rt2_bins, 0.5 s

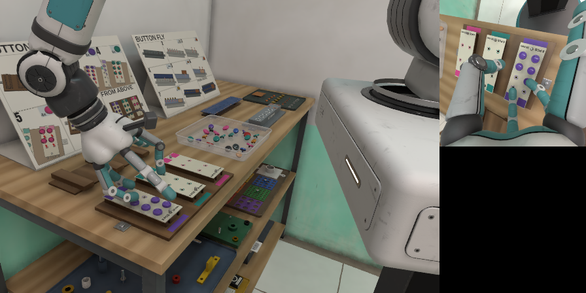R 457 -110 68, -47 -27 -84, 73 42 -54, 55, tips 0 -35 147, 113 -37 129, 21 29 147, -21 29 147, -109 -35 133. Base. Camera 264 410 393, 9 -91 -41, -99 -13 8

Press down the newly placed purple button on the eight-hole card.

0 130 123 126 141 106 127 167 128 128 128 128 128 128 128 128 128 128 128 128 128 128 128 128 128 128
